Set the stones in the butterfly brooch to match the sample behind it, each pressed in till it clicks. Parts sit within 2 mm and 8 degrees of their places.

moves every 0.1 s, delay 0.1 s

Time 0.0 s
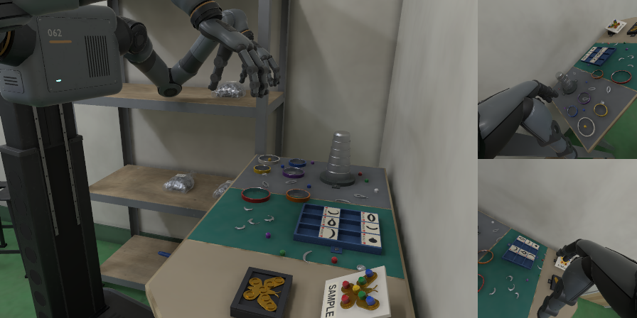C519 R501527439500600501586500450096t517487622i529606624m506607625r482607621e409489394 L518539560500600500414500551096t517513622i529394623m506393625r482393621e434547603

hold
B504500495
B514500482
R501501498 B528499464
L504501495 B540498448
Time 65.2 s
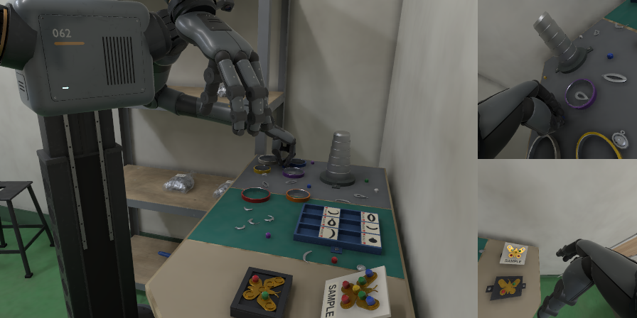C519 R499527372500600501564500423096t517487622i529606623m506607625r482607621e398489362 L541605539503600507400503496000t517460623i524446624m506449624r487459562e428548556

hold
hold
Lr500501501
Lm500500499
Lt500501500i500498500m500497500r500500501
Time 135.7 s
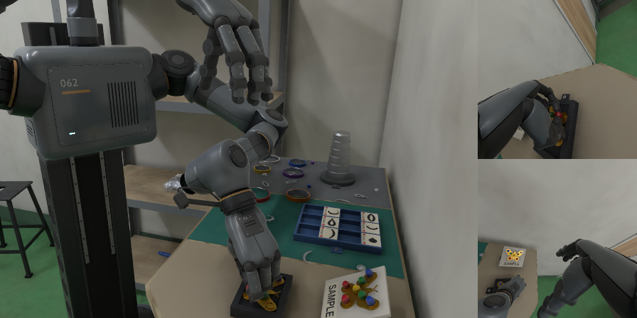C519 R499518372500600501564500423096t517487622i529606623m506607625r482607621e401499367 L507604374512599505459500591001t517466607i525443609m506456568r487458560e520560481

L500504500
L500502500
hold
L500501501
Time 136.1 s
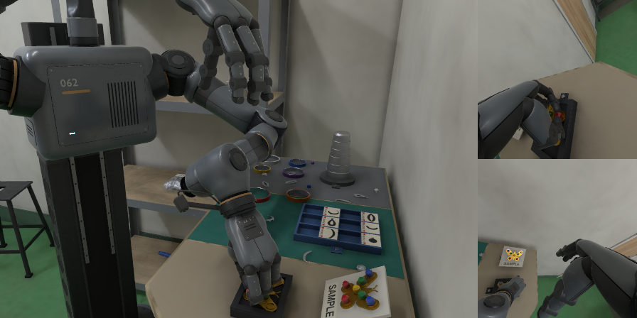C519 R499518372500600501564500423096t517487622i529606623m506607625r482607621e401499367 L507605374511599505459500591000t518466607i525443609m506456568r487458560e520561481

hold
L500501500
hold
hold
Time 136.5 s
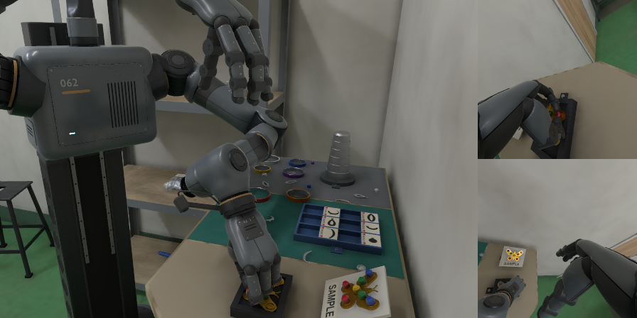C519 R499518373500600501564500423096t517487622i529606623m506607625r482607621e401499367 L507605374511599505459500591000t518466607i525443609m506456568r487458560e520561481

L500499500
L500497500
L501497500
L501499499
L501501499
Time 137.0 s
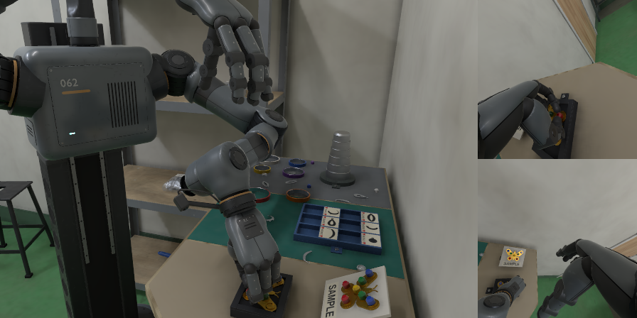C519 R499518372500600501564500423096t517487622i529606623m506607625r482607621e401499367 L508604374511599505459500591000t518466607i525444608m506456568r487458560e520561481

L500502500
L500503500
Lt500496499i500503498m500500499
Lr500500499
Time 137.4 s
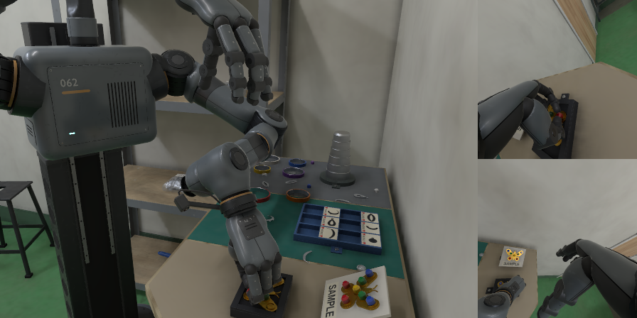C519 R499518373500600501564500423096t517487622i529606623m506607625r482607621e401499367 L508605374512599505459501591000t518466607i525444608m506456568r487458560e520561481

Lt501495499i500504498m500500498r500499498
Lt502494498m500500497
Lt502494498i500505498r500499498
hold
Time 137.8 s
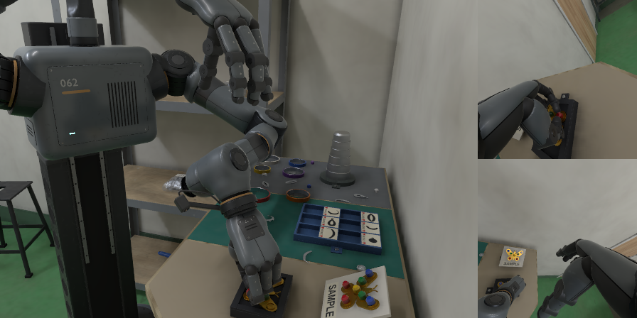C519 R499518373500600501564500423096t517487622i529606623m506607625r482607621e401499367 L508605374511599505459501591000t517466607i525444608m506456565r487458558e520561481

hold
Lt501497499i500503499
Lt500500499i500500499r500500501
Lt500501500i500499500
Lt500502500i500498500
Lt500503500i500497500
Lt500503500i500497500
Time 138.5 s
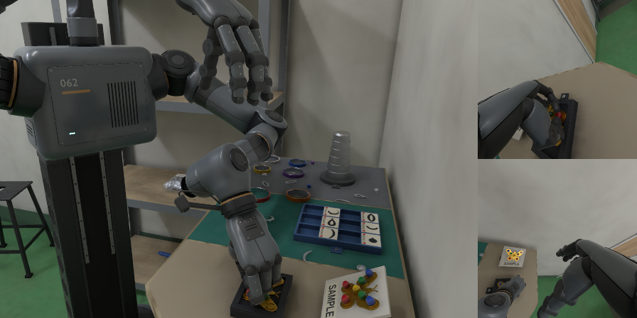C519 R499518372500600501564500423096t517487622i529606623m506607625r482607621e401499367 L508605374511599505459500591001t516467607i525443608m506456564r486457558e520561481

Lt500505501i500494501m500501504r500501503
Lt501504501m500501507r500502506
Lt501502500m500501507r500502506
Lm500500506r500501505
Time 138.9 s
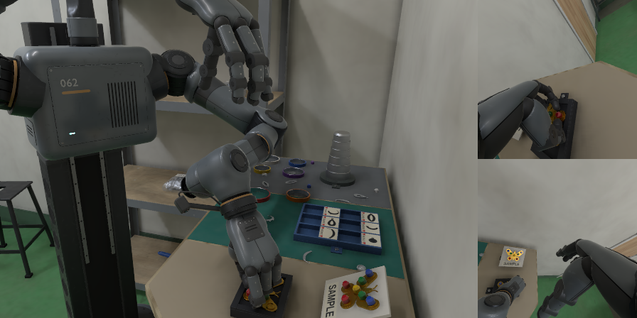C519 R499518372500600501564500423096t517487622i529606623m506607625r482607621e401499367 L508605374511599505459500591009t517472608i525437609m506457569r487459562e520561481

L500498500m500499504
L500495500r500500502
L500494501
L499496502m500500501
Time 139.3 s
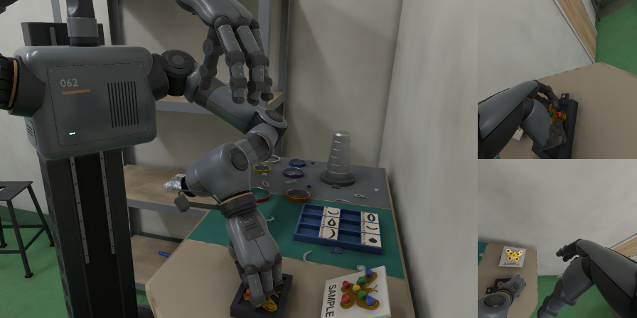C519 R499518372500600501564500423096t517487622i529606623m506607625r482607621e401499367 L508604374511599505459500591009t517472607i526436609m506456574r487459566e520561481

L499497504500500502500
L498497508499500504500
L498498510498500504500
L498500509498500503500
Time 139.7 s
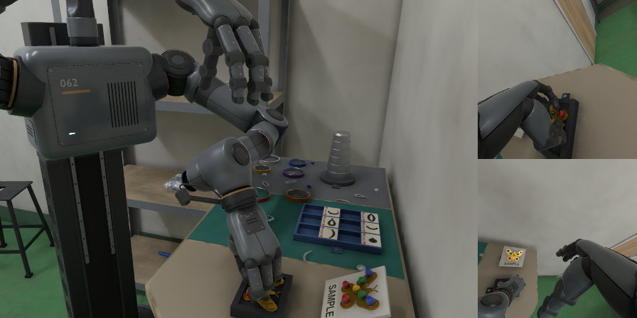C519 R499518372500600501564500423096t517487622i529606623m506607625r482607621e401499367 L507603376508600504459500591009t517472607i526436609m506456575r487459566e521561485

L498502506499500503500
L499505503
L500508501
L500512501500500500500i500499501
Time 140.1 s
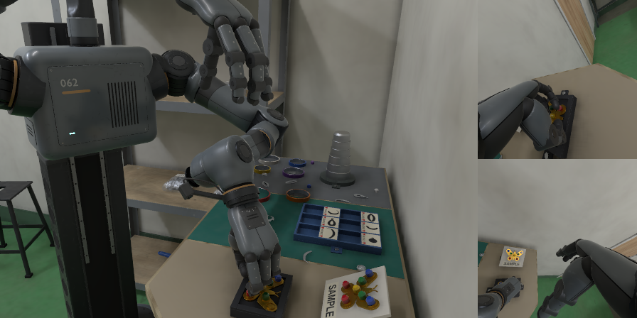C519 R499518373500600501564500423096t517487622i529606623m506607625r482607621e401499367 L506603378505600502459500591009t517472607i526436608m506456575r487459566e521561487

L500515501
L500517502i500497503
L499517502
Li500496505
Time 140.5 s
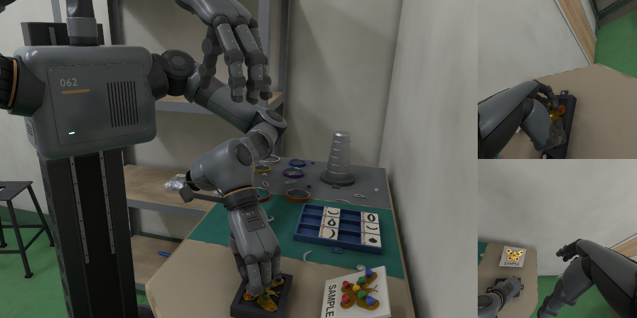C519 R498518373500600500564500423096t517487622i529606623m506607625r482607621e401499367 L507604378505600500458503591008t517472607i525438605m506456575r487459566e521562487

L499512503i500495507
L499506503e502496499
L499500502i500494507
L500496501i500494506
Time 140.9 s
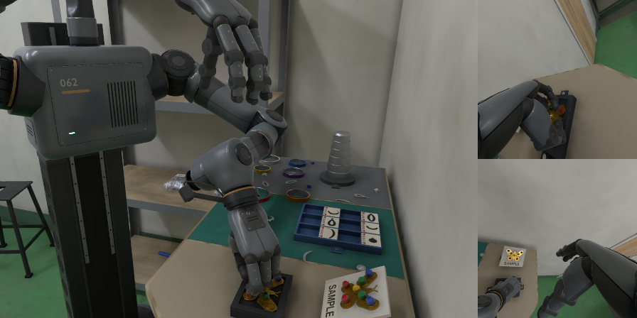C519 R499518373500600500564500423096t517487622i529606623m506607625r482607621e401499367 L507604378505600500458502591009t517472607i525437607m506456575r487459566e521562488

L500495500
L500496500
L500497500
L500498500i500502497
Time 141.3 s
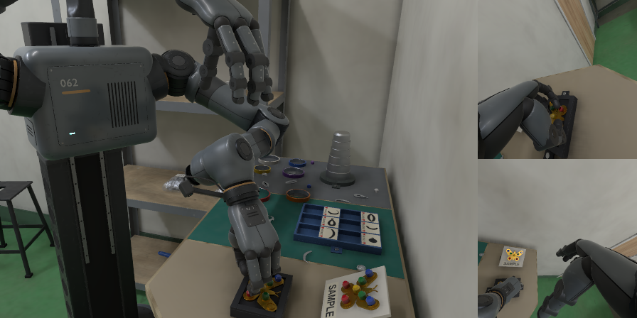C519 R499518372500600501564500423096t517487622i529606623m506607625r482607621e401499367 L506602379505600502458500591011t517472607i526432613m506456575r487459566e522560487

Li500504496
hold
hold
L501496501
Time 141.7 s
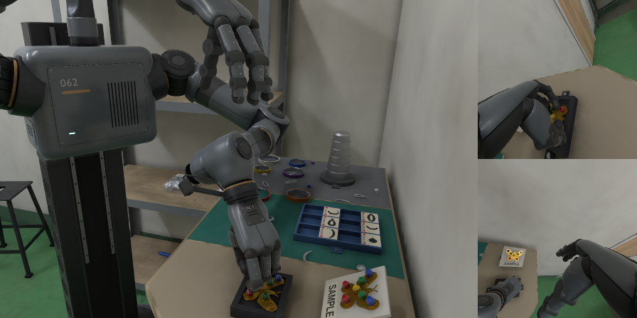C519 R499518372500600501564500423096t517487622i529606623m506607625r482607621e401499367 L506602379505600502459500591010t517472607i526435609m506456575r487459566e522560487

L503493503
L509491509500501500500
L517492516
L524493523500501500500
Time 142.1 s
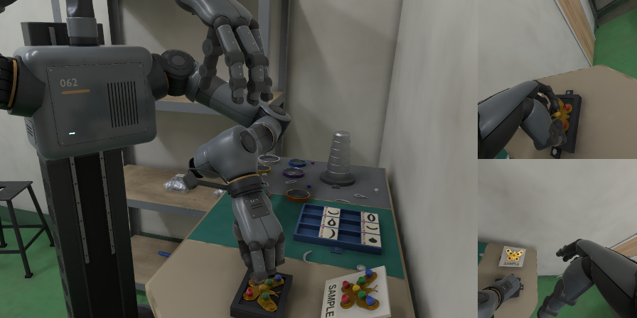C519 R499518372500600501564500423096t517487622i529606623m506607625r482607621e401499367 L509599381505600502459500591010t517472607i526435609m506456575r487459566e523559489

L528494530500502501500
L532495535500502501500
L533496539500502500500e506478545
L532497541500502500500
